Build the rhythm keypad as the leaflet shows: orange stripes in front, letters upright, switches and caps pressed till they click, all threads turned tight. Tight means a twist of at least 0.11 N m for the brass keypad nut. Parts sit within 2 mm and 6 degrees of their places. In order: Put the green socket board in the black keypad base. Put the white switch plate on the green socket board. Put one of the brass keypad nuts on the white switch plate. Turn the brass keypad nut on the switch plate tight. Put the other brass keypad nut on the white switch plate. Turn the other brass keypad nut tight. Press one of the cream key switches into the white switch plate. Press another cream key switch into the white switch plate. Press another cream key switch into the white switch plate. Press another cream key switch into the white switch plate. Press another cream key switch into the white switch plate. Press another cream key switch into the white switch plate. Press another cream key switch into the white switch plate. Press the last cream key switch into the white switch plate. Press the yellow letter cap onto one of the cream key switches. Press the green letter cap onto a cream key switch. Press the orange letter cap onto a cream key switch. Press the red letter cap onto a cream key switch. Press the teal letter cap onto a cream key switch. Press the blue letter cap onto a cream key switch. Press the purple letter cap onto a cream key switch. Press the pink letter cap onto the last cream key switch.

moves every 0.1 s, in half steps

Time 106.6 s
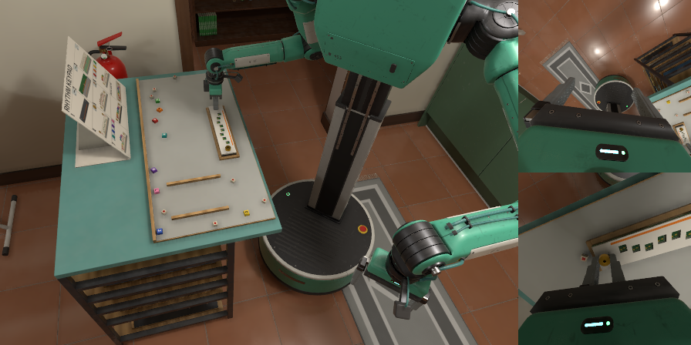C552 R470759541500600500498500400020e565688554 L576696322501600500412501548110e667647356

R506498499498614499500e474510498
R507498498497614500500e472510497
R507498498500614500500e475516486
R506500499500614500500e475518483
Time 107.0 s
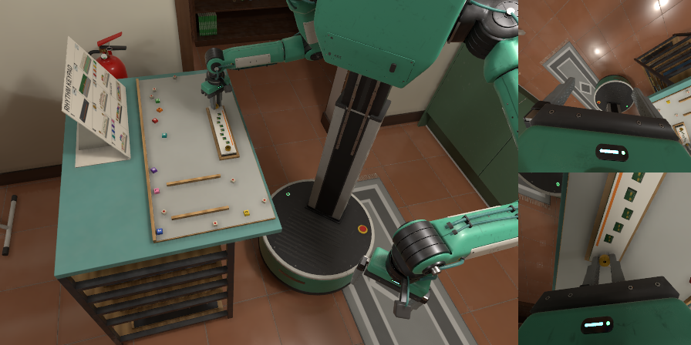C552 R470759540500600501422500438020e565689553 L576695322501600500412501548110e667647356

R506500499498614499500e473516489
R506500499497616500500e472514494
R506500499497616500500e472512497
R506500499498614499500e471510498
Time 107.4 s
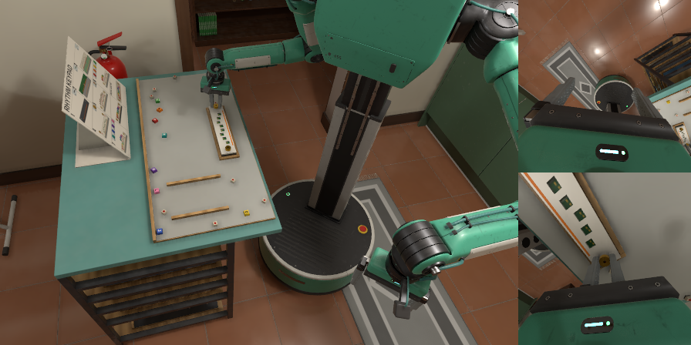C552 R470759540499600500401499511019e566689552 L576696322501600500412501548110e667647356

R506500499498614499500e473518482
R504498501497614500500
R504498501499614502500
R504498501500608500500
